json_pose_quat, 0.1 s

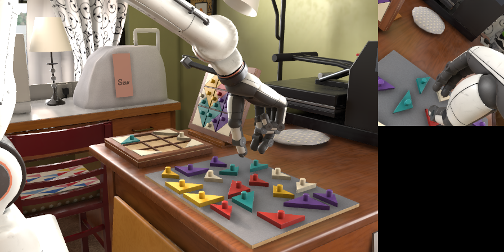R 633 88 89, 2 1 -100, 98 17 2, 29, tips 21 41 176, 34 91 178, 9 92 178, -14 57 94, -30 55 84. Camera 89 -664 371, 44 87 -24, 89 -45 0
{"arm": {"position": [0.633, 0.088, 0.089], "rotation": [0.004, 0.643, 0.766, 0.011], "gripper": 0.029, "thumb": [0.021, 0.041, 0.176], "index": [0.034, 0.091, 0.178], "middle": [0.009, 0.092, 0.178], "ring": [-0.014, 0.057, 0.094], "little": [-0.030, 0.055, 0.084]}}

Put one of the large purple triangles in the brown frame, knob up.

{"arm": {"position": [0.636, 0.031, 0.087], "rotation": [0.005, 0.639, 0.769, 0.006], "gripper": 0.030, "middle": [0.009, 0.092, 0.177], "little": [-0.030, 0.056, 0.084]}}
